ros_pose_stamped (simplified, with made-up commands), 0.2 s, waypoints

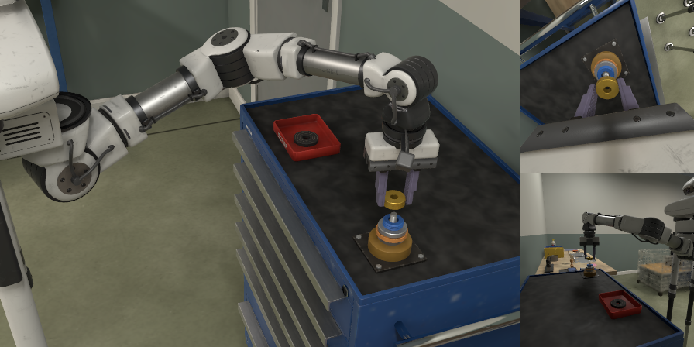R 742 -282 116, 1 1 -100, -94 35 0, 37. Base. Camera 137 -1027 831, 35 74 -58, 90 -43 0
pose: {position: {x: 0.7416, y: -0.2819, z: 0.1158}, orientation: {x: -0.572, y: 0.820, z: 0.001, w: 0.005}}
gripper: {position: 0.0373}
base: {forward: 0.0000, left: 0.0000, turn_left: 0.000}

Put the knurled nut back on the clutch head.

pose: {position: {x: 0.7410, y: -0.2885, z: 0.1042}, orientation: {x: -0.629, y: 0.778, z: -0.001, w: 0.004}}
gripper: {position: 0.0003}
